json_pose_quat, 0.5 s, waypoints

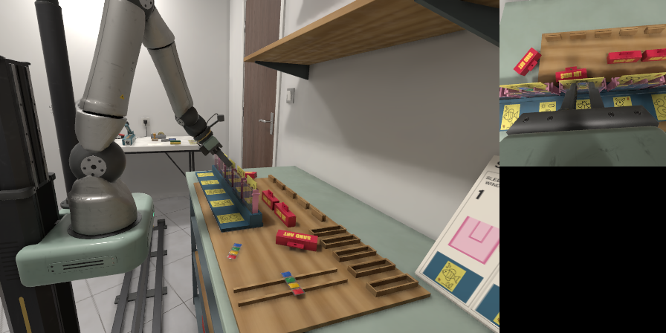R 402 239 134, 64 2 -77, 4 -100 1, 22. Base. Camera 219 -665 364, 28 93 -26, 96 -28 3
{"arm": {"position": [0.402, 0.239, 0.134], "rotation": [0.004, -0.940, -0.022, -0.341], "gripper": 0.022}, "base": [0.000, 0.000, 0.000]}

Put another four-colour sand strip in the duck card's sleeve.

{"arm": {"position": [0.395, 0.238, 0.139], "rotation": [0.003, -0.940, -0.023, -0.339], "gripper": 0.037}}
